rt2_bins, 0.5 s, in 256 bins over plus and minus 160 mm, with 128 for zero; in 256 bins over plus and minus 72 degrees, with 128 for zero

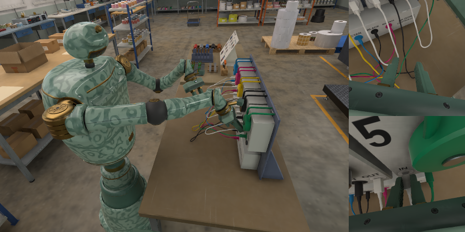R 681 55 1070, 64 -1 -77, 0 -100 1, 15. L 488 227 1107, 48 -44 -76, -65 -76 2, 32. Base. Camera 529 -701 1674, -17 79 -58, 98 17 -5

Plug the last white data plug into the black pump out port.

0 129 127 132 128 130 127 255 128 128 128 128 128 128 181 128 128 128
